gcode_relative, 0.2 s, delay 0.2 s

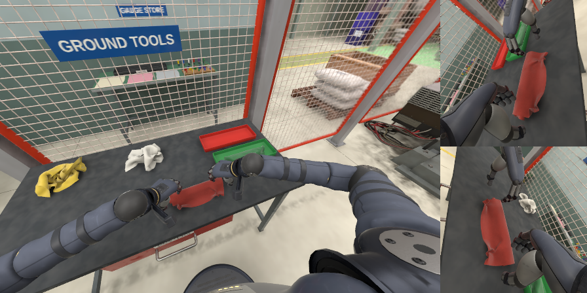R 459 -115 921, 16 -8 -98, 58 81 3, 56, tips 15 11 125, 21 82 126, 4 82 126, -12 83 121, -27 85 109. L 433 97 921, 13 11 -98, -76 65 -3, 56, tips 15 -11 124, 21 -82 126, 4 -82 125, -13 -83 121, -27 -84 109. Base. Head -15 45. Camera 129 -21 1479, 68 -18 -71, -26 -97 0

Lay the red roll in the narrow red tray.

T1 G91 G1 X5.5 Y1.3 Z-0.9 A1.1 B1.3 C-7.7 S55.5
T2 G91 G1 X6.0 Y-0.1 Z-0.9 A-1.2 B1.0 C6.7 S56.0
